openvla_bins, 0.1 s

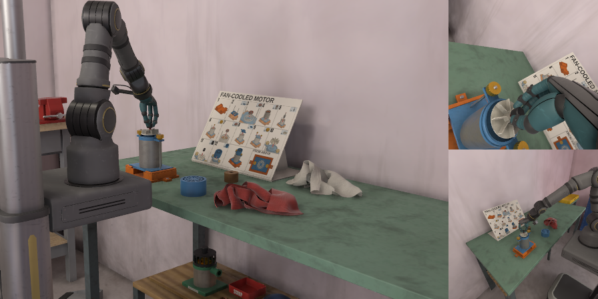R -253 -87 1835, 3 98 22, 39 -21 89, 9, tips 13 28 104, 20 49 105, 5 50 105. Base. Camera 463, 1 -98 -20

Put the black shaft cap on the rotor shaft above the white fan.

128 129 128 128 128 128 0 128 128 128 128 128 128 128 128 128 128 128 128
